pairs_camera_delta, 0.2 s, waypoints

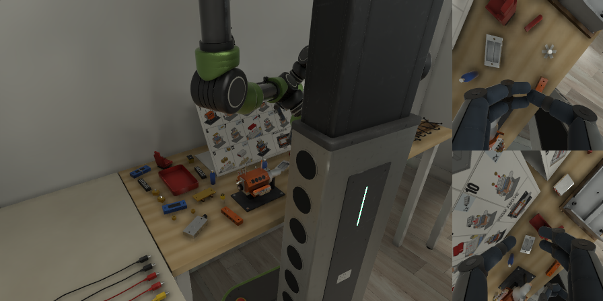R 249 -133 1166, 8 86 51, 97 6 -25, 34, tips 0 -26 146, 12 25 147, -12 25 147. L 269 0 1030, 12 85 51, 86 17 -48, 0, tips 0 8 129, 12 -4 131, -12 -4 131. Base. Camera 1421, -3 -87 -50

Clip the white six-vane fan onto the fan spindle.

R: position x=+0 y=+0 z=+0 rotation rx=+0.0 ry=-0.1 rz=-0.1 grip=-1 thumb thumb_x=+0 thumb_y=+0 thumb_z=+0 index index_x=+0 index_y=+0 index_z=+0 middle middle_x=+0 middle_y=+0 middle_z=+0 | L: position x=+8 y=+5 z=+6 rotation rx=-0.1 ry=-0.3 rz=+0.1 thumb thumb_x=+0 thumb_y=+5 thumb_z=+0 index index_x=+0 index_y=-3 index_z=+1 middle middle_x=+0 middle_y=-3 middle_z=+1 | base forward=+0 left=+0 turn_left=+0.0
